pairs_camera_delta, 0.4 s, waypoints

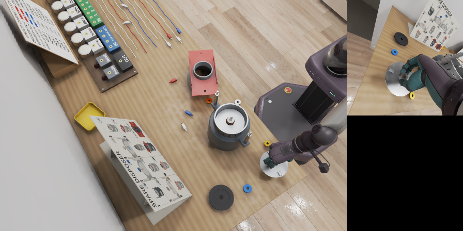R 399 186 1131, 5 41 91, -97 24 -5, 16, tips 14 30 124, 24 60 125, 6 62 125, -10 42 56, -22 42 51. Base. Camera 1207, -5 -41 -91

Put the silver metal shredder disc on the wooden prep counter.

position x=+9 y=+28 z=+51 rotation rx=+0.0 ry=+0.6 rz=+1.2 grip=-14 thumb thumb_x=+3 thumb_y=+30 thumb_z=-12 index index_x=-3 index_y=-13 index_z=-5 middle middle_x=+0 middle_y=-16 middle_z=-7 ring ring_x=+0 ring_y=+0 ring_z=+0 little little_x=+1 little_y=-1 little_z=+1 | base forward=+0 left=+0 turn_left=+0.0
